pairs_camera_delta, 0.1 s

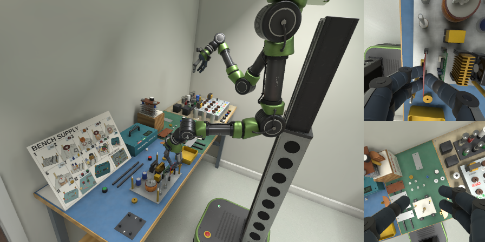R 105 -350 1378, -40 70 59, 66 -23 72, 42, tips 0 -30 145, 12 29 147, -12 29 146. L -45 220 1010, -4 90 44, -88 -25 41, 0, tips 0 7 146, 12 -9 146, -12 -7 147. Base. Camera 1556, 9 -88 -46

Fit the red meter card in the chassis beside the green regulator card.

R: position x=+0 y=+0 z=+0 grip=-1 thumb thumb_x=+0 thumb_y=+0 thumb_z=+0 index index_x=+0 index_y=+0 index_z=+0 middle middle_x=+0 middle_y=+0 middle_z=+0 | L: position x=-1 y=+6 z=+3 rotation rx=-0.1 ry=+0.1 rz=-0.2 thumb thumb_x=+0 thumb_y=-5 thumb_z=-2 index index_x=+0 index_y=+3 index_z=-1 middle middle_x=+0 middle_y=+4 middle_z=-2 | base forward=+0 left=+0 turn_left=+0.0
